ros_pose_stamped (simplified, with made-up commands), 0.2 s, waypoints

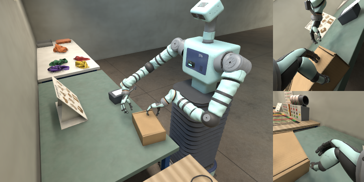R 504 -142 881, -25 53 -81, 90 43 1, 32, tips 13 17 104, 18 62 106, 4 62 105. L 362 -52 862, 25 -8 -97, -92 29 -26, 57, tips 12 -4 105, 17 -75 106, 4 -71 105. Base. Camera 806 742 1576, -33 -80 -50, -91 40 -4
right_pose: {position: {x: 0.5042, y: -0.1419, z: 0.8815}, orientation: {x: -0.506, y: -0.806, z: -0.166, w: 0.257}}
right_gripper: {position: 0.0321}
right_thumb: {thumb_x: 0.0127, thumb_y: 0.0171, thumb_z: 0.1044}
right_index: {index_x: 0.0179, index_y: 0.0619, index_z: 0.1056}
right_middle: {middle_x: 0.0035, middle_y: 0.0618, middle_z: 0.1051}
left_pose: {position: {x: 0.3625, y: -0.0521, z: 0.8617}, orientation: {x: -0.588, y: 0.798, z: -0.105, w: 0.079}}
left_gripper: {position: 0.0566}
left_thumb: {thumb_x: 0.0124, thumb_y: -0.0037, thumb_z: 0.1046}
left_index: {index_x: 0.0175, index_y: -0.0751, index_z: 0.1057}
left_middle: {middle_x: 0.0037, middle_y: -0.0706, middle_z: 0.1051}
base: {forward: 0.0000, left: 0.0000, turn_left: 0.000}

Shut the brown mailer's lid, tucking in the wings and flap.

right_pose: {position: {x: 0.4979, y: -0.1724, z: 0.9126}, orientation: {x: -0.508, y: -0.809, z: -0.174, w: 0.241}}
right_gripper: {position: 0.0209}
right_thumb: {thumb_x: 0.0137, thumb_y: 0.0291, thumb_z: 0.1014}
right_index: {index_x: 0.0169, index_y: 0.0539, index_z: 0.1036}
right_middle: {middle_x: 0.0035, middle_y: 0.0588, middle_z: 0.1041}
left_pose: {position: {x: 0.3774, y: -0.0518, z: 0.8642}, orientation: {x: -0.588, y: 0.798, z: -0.105, w: 0.078}}
left_gripper: {position: 0.0576}
left_thumb: {thumb_x: 0.0125, thumb_y: -0.0035, thumb_z: 0.1045}
left_index: {index_x: 0.0175, index_y: -0.0750, index_z: 0.1058}
left_middle: {middle_x: 0.0037, middle_y: -0.0736, middle_z: 0.1051}
base: {forward: 0.0000, left: 0.0001, turn_left: 0.000}
